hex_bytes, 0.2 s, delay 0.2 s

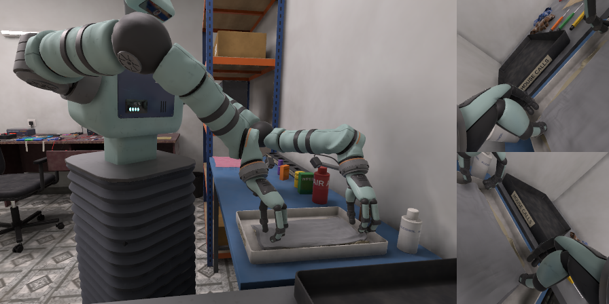R 94 261 462, 0 100 0, 46 0 -89, 24, tips 12 21 104, 17 58 105, 4 58 105. L 300 261 501, 0 100 0, -13 0 99, 25, tips 13 -21 104, 18 -58 105, 3 -58 105. Base. Camera 308, 0 19 98, 100 -1 0

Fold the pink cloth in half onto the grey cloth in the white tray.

7E47E17328008008009C17FE7DF7FF80081080080081080182881D72E8008008009C57FF8108008007F08008007F3800800800800
